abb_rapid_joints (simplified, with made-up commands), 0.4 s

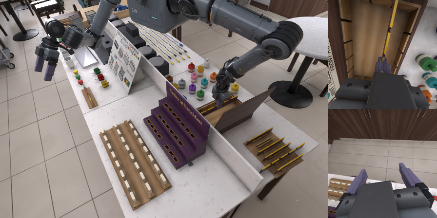R joints 30 20 -37 117 57 -101 -16, 571 -180 406, 65 0 -76, 0 -100 0, 94. L joints -22 84 -88 124 26 -36 57, -54 378 83, 0 0 -100, -29 -96 0, 3. Torso joints 675. Base. Camera 690 740 922, -45 -51 -73, -69 72 -6
T_ROB_R: MoveAbsJ [29.8,19.9,-37.2,116.5,57.2,-100.8,-16.0], v10, fine, tool0;
T_ROB_R: g_MoveTo 94.0;
T_ROB_L: MoveAbsJ [-22.4,84.3,-88.1,123.9,25.7,-36.3,56.9], v10, fine, tool0;
T_ROB_L: g_MoveTo 2.8;
Set_torso [674.9];
Set_base [0.0,0.0,0.0];

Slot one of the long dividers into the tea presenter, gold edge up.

T_ROB_L: MoveAbsJ [-22.2,83.5,-87.9,123.0,25.3,-36.3,57.2], v10, fine, tool0;
T_ROB_L: g_MoveTo 0.0;
